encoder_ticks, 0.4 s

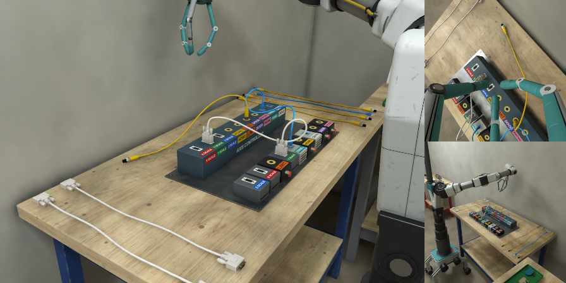R joints 110 32 -109 30 -56 105 -108, 678 -285 312, -11 32 -94, 30 -89 -34, 22, tips 0 -18 199, 15 8 199, -15 8 199. Torso joints 371. Base. Camera -22 609 532, 53 -74 -41, -82 -58 0
3299,2418,806,2394,1414,3247,814,22,0,-18,199,15,8,199,-15,8,199,371,0,0,2048

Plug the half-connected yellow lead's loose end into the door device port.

3211,2428,860,2437,1504,3086,1052,25,0,-19,199,16,9,199,-16,9,199,370,0,0,2048
